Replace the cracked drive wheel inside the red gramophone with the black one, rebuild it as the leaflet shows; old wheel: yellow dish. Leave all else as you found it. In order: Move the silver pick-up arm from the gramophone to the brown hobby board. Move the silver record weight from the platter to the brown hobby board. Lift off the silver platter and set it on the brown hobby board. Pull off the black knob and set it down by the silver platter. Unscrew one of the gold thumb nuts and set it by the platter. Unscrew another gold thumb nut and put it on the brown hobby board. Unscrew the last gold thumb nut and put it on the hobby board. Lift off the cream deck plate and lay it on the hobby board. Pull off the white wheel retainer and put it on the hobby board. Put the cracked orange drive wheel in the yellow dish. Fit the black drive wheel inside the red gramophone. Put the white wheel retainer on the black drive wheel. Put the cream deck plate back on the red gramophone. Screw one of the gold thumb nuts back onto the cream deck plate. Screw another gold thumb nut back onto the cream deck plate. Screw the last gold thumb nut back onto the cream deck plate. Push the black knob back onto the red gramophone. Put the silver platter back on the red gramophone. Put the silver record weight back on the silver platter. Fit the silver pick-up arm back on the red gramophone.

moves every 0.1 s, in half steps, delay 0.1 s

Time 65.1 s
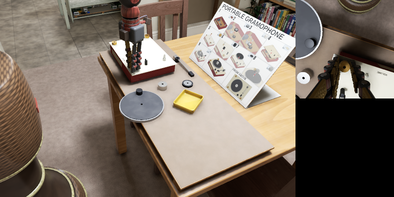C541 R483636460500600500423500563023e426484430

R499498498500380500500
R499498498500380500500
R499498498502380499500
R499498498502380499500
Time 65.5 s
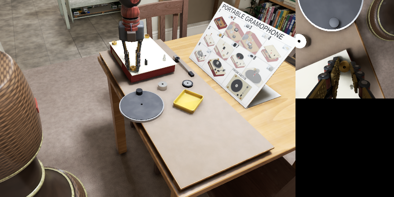C541 R483636460500600500404500471023e426484430

R499496498502380499500
R499496498500380500500
R499496498500380500500
R499496498500380500500
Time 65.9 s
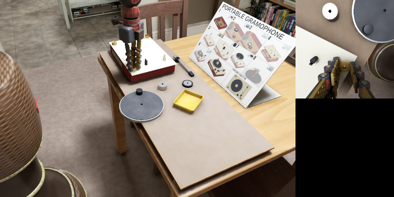C541 R483636460500600500451500413023e426484430

R499496498502380499500
R498496499502378499500
R498496499500378500500
R498496499500380500500
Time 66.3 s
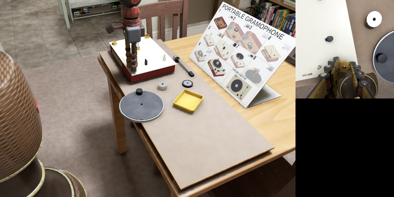C541 R483636460500600500547500412023e426484430

R497496497500380500500
R497496497500380500500
R497496497500380500500
R497496497500380500500
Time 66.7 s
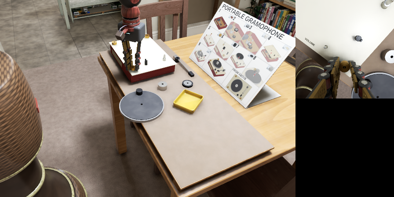C541 R483636460500600500595500470023e426484430

R497496497500380500500
R497496497500380500500
R499496496500380500500
R499496496500378500500
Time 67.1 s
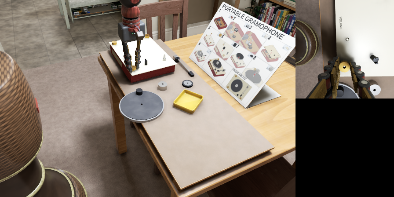C541 R483636460500600500577500564023e426484430

R499498496500378500500
R499498496500380500500
R499498496502388499510
R499498496502428499508
